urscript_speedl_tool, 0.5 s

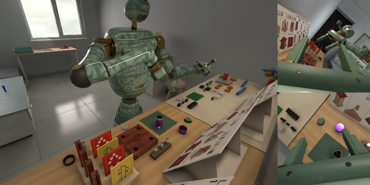R 165 271 622, 64 77 5, 2 5 -100, 76. L 380 231 797, -54 -22 -81, -67 -48 57, 65. Base. Camera 533, 0 45 89, 100 -1 0

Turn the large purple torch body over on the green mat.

speedl(in_tool([-0.200, 0.033, 0.094, -0.16, -0.45, 0.10]), a=5) # right
rq_move(107) # right
speedl(in_tool([-0.091, -0.095, 0.162, -0.18, 0.19, -0.09]), a=5) # left
rq_move(112) # left
set_base([0.000, 0.000, 0.000])
